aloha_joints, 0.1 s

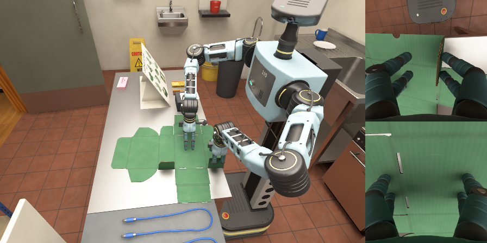R joints 80 23 -112 100 75 -67 -4, 394 -49 14, 0 0 -100, 9 100 0, 112, tips 18 -66 131, 19 66 131, -19 66 131, -19 -66 131. L joints 86 58 -118 135 71 -56 -16, 294 123 67, -3 -25 -97, 10 96 -25, 46, tips 19 32 131, 19 -31 131, -19 -32 131, -19 32 132. Torso joints 779. Base. Camera 548 727 834, -11 -74 -66, -99 13 2
[1.509, 1.004, -2.051, 2.356, 1.234, -0.986, -0.273, 0.42, 0.019, 0.032, 0.131, 0.019, -0.031, 0.131, -0.019, -0.032, 0.131, -0.019, 0.032, 0.132, 1.395, 0.402, -1.950, 1.741, 1.317, -1.165, -0.062, 1.00, 0.018, -0.066, 0.131, 0.019, 0.066, 0.131, -0.019, 0.066, 0.131, -0.019, -0.066, 0.131, 0.779, 0.000, 0.000, 0.000]

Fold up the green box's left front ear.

[1.465, 0.699, -2.019, 2.271, 1.159, -1.128, -0.003, 0.41, 0.019, 0.031, 0.130, 0.019, -0.031, 0.132, -0.019, -0.031, 0.132, -0.019, 0.031, 0.131, 1.380, 0.392, -1.956, 1.719, 1.315, -1.155, -0.064, 0.89, 0.019, -0.061, 0.133, 0.019, 0.064, 0.131, -0.019, 0.064, 0.131, -0.019, -0.059, 0.134, 0.778, 0.000, 0.000, 0.000]
